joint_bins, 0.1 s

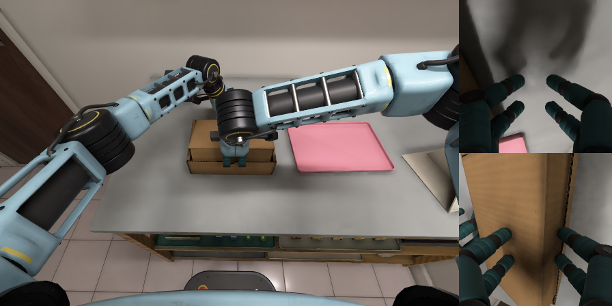R joints 103 19 -107 112 -108 75 96, 451 -8 906, 40 0 -92, -92 -1 -40, 51, tips 19 -35 131, 19 33 132, -19 32 131, -19 -35 131. L joints 73 5 -75 42 -103 63 32, 653 -1 839, 25 -34 -91, 97 1 26, 24, tips 19 20 131, 19 -20 131, -19 -22 132, -19 20 131. Torso joints 652. Base. Head 1 55. Camera 127 1 1341, 58 1 -82, 1 -100 0

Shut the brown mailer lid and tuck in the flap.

122 126 133 111 149 132 107 81 128 128 128 128 128 128 128 127 127 128 128 128 128 128 128 128 128 128 128 55 128 128 128 128 128 128 128 129 128 128 128 128 128 128 128 128 128 128
